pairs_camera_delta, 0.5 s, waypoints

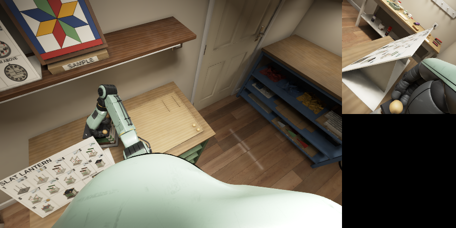R -386 99 829, 0 55 83, -75 55 -36, 25, tips 19 34 149, 31 78 150, 8 78 150, -13 48 79. Base. Camera 936, 0 -55 -83

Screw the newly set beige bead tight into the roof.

position x=+0 y=+0 z=+1 rotation rx=+0.0 ry=+0.6 rz=+0.8 grip=-8 thumb thumb_x=+0 thumb_y=+5 thumb_z=+0 index index_x=-1 index_y=-5 index_z=+0 middle middle_x=+0 middle_y=-4 middle_z=+0 ring ring_x=+0 ring_y=+0 ring_z=+0 | base forward=+0 left=+0 turn_left=+0.0
